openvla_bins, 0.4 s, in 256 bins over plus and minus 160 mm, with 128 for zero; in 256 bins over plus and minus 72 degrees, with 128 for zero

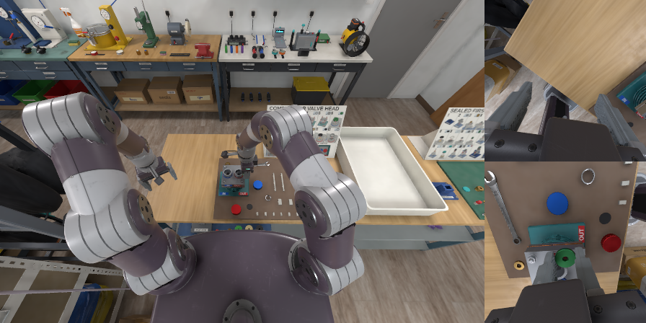R 18 53 815, 1 58 82, 11 81 -57, 29. L -330 82 729, -1 56 83, 87 -40 28, 94. Base. Head 0 55. Camera 861, 0 -57 -82

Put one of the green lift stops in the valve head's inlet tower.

67 113 130 128 117 111 73 128 128 128 128 128 128 255 128 128 128 128 128
